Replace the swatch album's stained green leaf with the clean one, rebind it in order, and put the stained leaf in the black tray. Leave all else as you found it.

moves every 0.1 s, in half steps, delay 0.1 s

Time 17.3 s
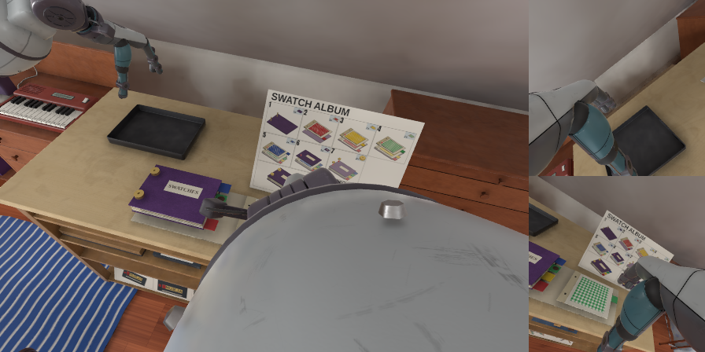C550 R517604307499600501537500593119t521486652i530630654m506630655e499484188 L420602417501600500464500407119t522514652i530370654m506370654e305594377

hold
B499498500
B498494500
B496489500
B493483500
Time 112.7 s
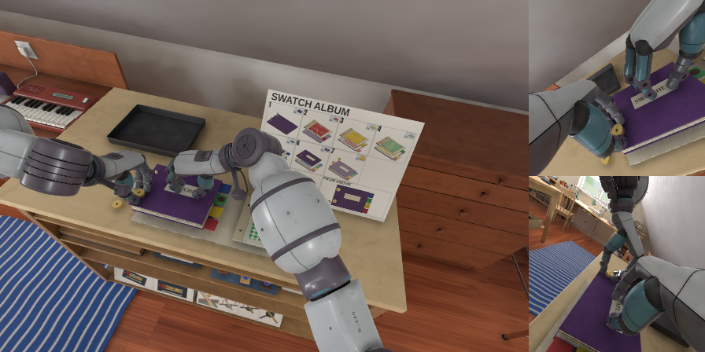C550 R458639352471596506407471522027t521534653i530581655m506582654e544614246 L427642349498600500466500406024t522465653i534420655m509421655e303566337

Rt500496501 L498504501497584495500t500502500i499496500m500497500
L499504503496578498500t500499500e453482473
L499504503496570498500m500501500
L499506503496562498500t500495500i500501500e485478491
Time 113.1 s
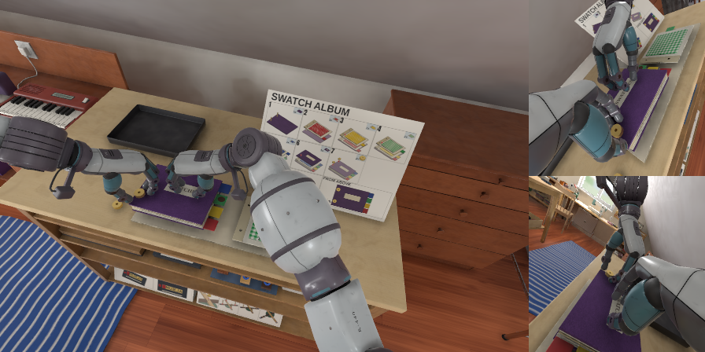C550 R458639352471596506407471522027t521534653i530581655m506582654e544614246 L427642349499600501416500445033t522468653i533415655m509416654e293562331

L498506501497558499500t500491498i500504499m500503499
L498506501496556500500t501488497i500507498m500505498
L499506503496554500500t501490498i500506499m500505499
L500504504497554499500t500494499
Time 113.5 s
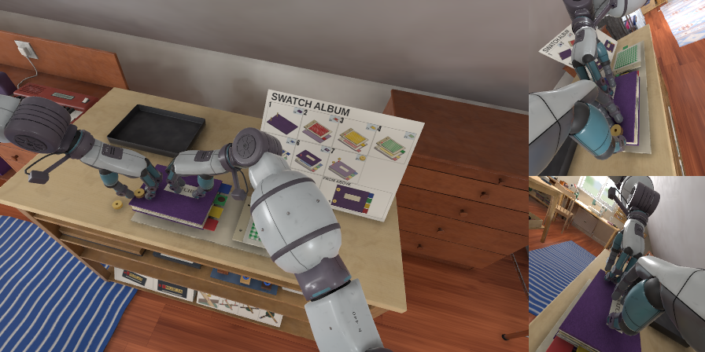C550 R458639352472596506407471522027t521535653i530581655m506582654e544614246 L427642349500600501401500486021t522461651i533419653m509420653e293559331

L502504503498556501500t498508502i501497502m500496502e519530512
L504504502497558502500t497510502i501495502e523554514
L503504501496566500500t498511502e534574517
L500506500497576502500t500503500i501495501
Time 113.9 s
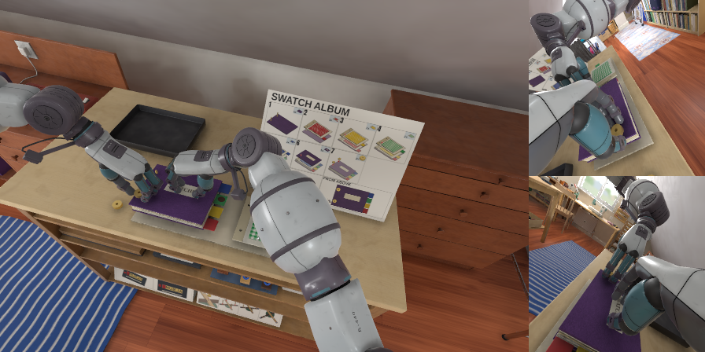C550 R458639352472596506407471522027t521535653i530581655m506582654e544614246 L427642350500600501404500529029t521467653i533419654m509417654e297569334

L500508500497586502500t500499500
L503508501498598504500
L503508501498606504500t500495500i500504500m500503500e603514540
Rt500496500 L501508502498608504500t500492500i500509500m500507500e611498539
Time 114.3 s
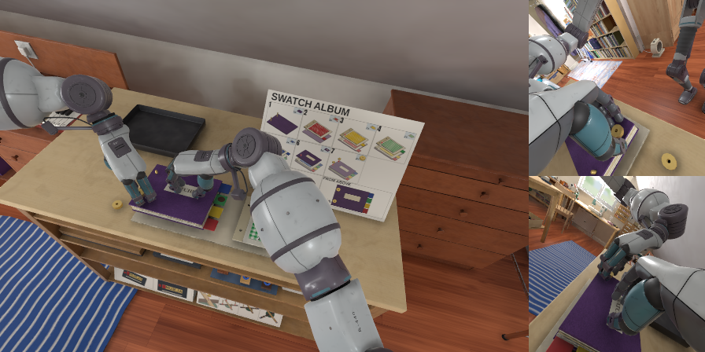C550 R458639352472596506407471522027t521535653i530581655m506582654e544614246 L427642350502600501444500583032t521468654i534415655m509417655e314575341

L498508501500592504500t500494500i500512500m500510500
L500508500500550504500t500495500i500507500m500505500
Rt499495501 Lt499501499i500506499m500505499
Lt499495499i499503499m500501499
